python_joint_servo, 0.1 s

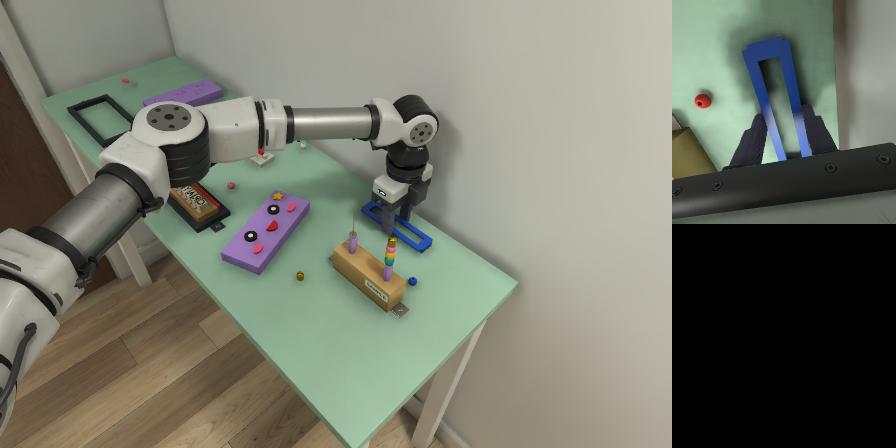R joints -12 92 100 62 83 83 -118, 859 -203 18, -1 1 -100, 94 -35 -1, 41. Torso joints 593. Base. Camera 251 -358 629, 64 30 -71, 43 -90 1
arm.servo_j([-0.211, 1.612, 1.738, 1.074, 1.454, 1.455, -2.063])
arm.gripper.move(0.041)
torso.move(0.593)
base.move(0.000, 0.000, 0.000)

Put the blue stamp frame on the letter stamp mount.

arm.servo_j([-0.212, 1.618, 1.734, 1.075, 1.450, 1.461, -2.063])
arm.gripper.move(0.031)
